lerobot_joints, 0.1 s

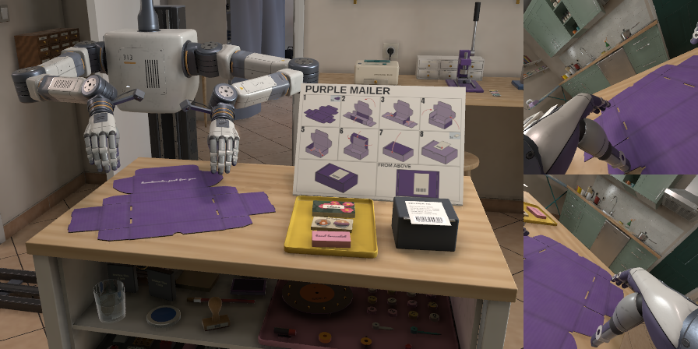R joints 84 5 -84 74 -137 55 -119, 676 144 96, 22 20 -96, 90 34 28, 96, tips 15 -12 123, 21 106 124, 4 106 125, -13 107 122, -28 104 102. L joints 71 76 -79 116 29 -57 81, 590 380 69, 36 0 -93, -88 -33 -34, 96, tips 15 12 123, 21 -106 124, 4 -106 125, -13 -107 122, -28 -104 102. Torso joints 571. Base. Camera 1868 769 541, -92 -19 -34, -20 98 -1
{"right_j1.pos": 84.0, "right_j2.pos": 4.9, "right_j3.pos": -84.5, "right_j4.pos": 73.8, "right_j5.pos": -137.3, "right_j6.pos": 55.3, "right_j7.pos": -119.0, "right_grip.pos": 100, "right_thumb_x.pos": 14.9, "right_thumb_y.pos": -12.0, "right_thumb_z.pos": 123.1, "right_index_x.pos": 21.1, "right_index_y.pos": 105.7, "right_index_z.pos": 124.2, "right_middle_x.pos": 4.0, "right_middle_y.pos": 106.4, "right_middle_z.pos": 125.3, "right_ring_x.pos": -12.5, "right_ring_y.pos": 106.7, "right_ring_z.pos": 121.6, "right_little_x.pos": -28.1, "right_little_y.pos": 104.4, "right_little_z.pos": 102.2, "left_j1.pos": 71.1, "left_j2.pos": 76.0, "left_j3.pos": -79.0, "left_j4.pos": 116.3, "left_j5.pos": 29.0, "left_j6.pos": -57.3, "left_j7.pos": 80.7, "left_grip.pos": 100, "left_thumb_x.pos": 15.0, "left_thumb_y.pos": 12.0, "left_thumb_z.pos": 123.1, "left_index_x.pos": 21.1, "left_index_y.pos": -105.7, "left_index_z.pos": 124.2, "left_middle_x.pos": 4.0, "left_middle_y.pos": -106.2, "left_middle_z.pos": 125.3, "left_ring_x.pos": -12.6, "left_ring_y.pos": -106.9, "left_ring_z.pos": 121.5, "left_little_x.pos": -28.2, "left_little_y.pos": -104.4, "left_little_z.pos": 102.2, "t1.pos": 570.8, "forward.pos": 0.0, "left.pos": 0.0, "turn_left.pos": 0.0}

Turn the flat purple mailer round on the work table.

{"right_j1.pos": 79.9, "right_j2.pos": 3.7, "right_j3.pos": -86.4, "right_j4.pos": 69.8, "right_j5.pos": -142.3, "right_j6.pos": 46.0, "right_j7.pos": -119.7, "right_grip.pos": 100, "right_thumb_x.pos": 14.9, "right_thumb_y.pos": -12.0, "right_thumb_z.pos": 123.1, "right_index_x.pos": 21.1, "right_index_y.pos": 105.6, "right_index_z.pos": 124.3, "right_middle_x.pos": 3.9, "right_middle_y.pos": 106.3, "right_middle_z.pos": 125.3, "right_ring_x.pos": -12.6, "right_ring_y.pos": 106.7, "right_ring_z.pos": 121.6, "right_little_x.pos": -28.2, "right_little_y.pos": 104.3, "right_little_z.pos": 102.2, "left_j1.pos": 69.4, "left_j2.pos": 75.5, "left_j3.pos": -79.4, "left_j4.pos": 115.9, "left_j5.pos": 26.8, "left_j6.pos": -56.5, "left_j7.pos": 82.4, "left_grip.pos": 100, "left_thumb_x.pos": 15.0, "left_thumb_y.pos": 12.0, "left_thumb_z.pos": 123.1, "left_index_x.pos": 21.1, "left_index_y.pos": -105.7, "left_index_z.pos": 124.2, "left_middle_x.pos": 4.0, "left_middle_y.pos": -106.2, "left_middle_z.pos": 125.3, "left_ring_x.pos": -12.6, "left_ring_y.pos": -106.9, "left_ring_z.pos": 121.5, "left_little_x.pos": -28.1, "left_little_y.pos": -104.4, "left_little_z.pos": 102.2, "t1.pos": 570.8, "forward.pos": 0.0, "left.pos": 0.0, "turn_left.pos": 0.0}
